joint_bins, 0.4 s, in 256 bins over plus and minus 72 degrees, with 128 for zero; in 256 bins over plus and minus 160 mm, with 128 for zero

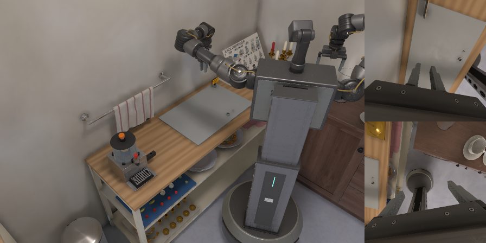R joints 149 29 -121 133 -56 38 -169, 372 -203 1174, 0 0 -100, 0 -100 0, 110. L joints 123 65 -128 97 -81 12 -89, 460 531 1007, 0 0 -100, -47 -88 0, 24. Torso joints 753. Base. Camera -1248 154 2094, 71 23 -66, 27 -96 -4

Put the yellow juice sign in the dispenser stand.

128 128 128 128 128 128 128 255 128 128 128 128 128 128 128 57 128 128 128 115
